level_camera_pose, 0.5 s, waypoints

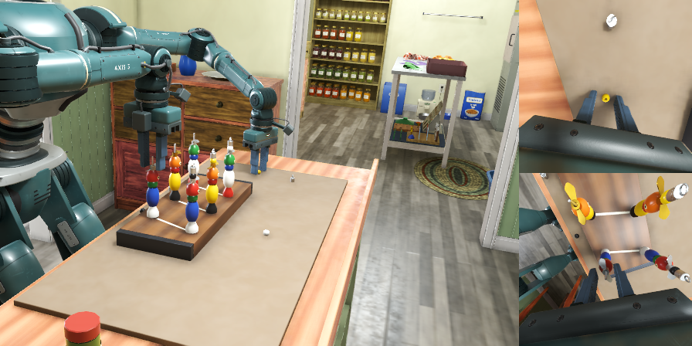R -202 339 1000, 0 100 0, 91 0 -42, 29. L 28 479 1414, 0 100 0, -60 0 -80, 32. Base. Camera 508, 2 33 94, 100 -6 0
R449585500500600500591500458029 L507620604500600500440500420032 B500500500

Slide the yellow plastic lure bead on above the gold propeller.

L507621604500600499440500420000
